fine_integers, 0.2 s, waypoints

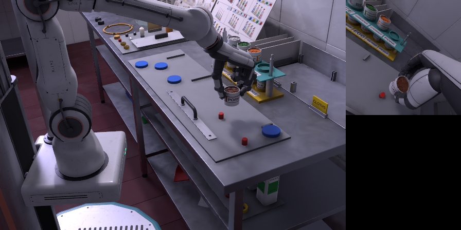R 557 128 117, 0 -1 -100, 93 38 -1, 44, tips 21 35 177, 33 100 178, 9 100 178, -14 60 80, -31 59 73. Camera 378 -976 722, -1 85 -53, 100 -2 -5
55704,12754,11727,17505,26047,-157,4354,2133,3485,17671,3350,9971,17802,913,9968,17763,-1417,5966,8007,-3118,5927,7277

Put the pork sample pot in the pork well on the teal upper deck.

57376,17720,13067,17498,26088,46,2873,2243,5150,17335,3238,9088,17613,893,9263,17550,-1474,6060,7985,-3044,5925,7304
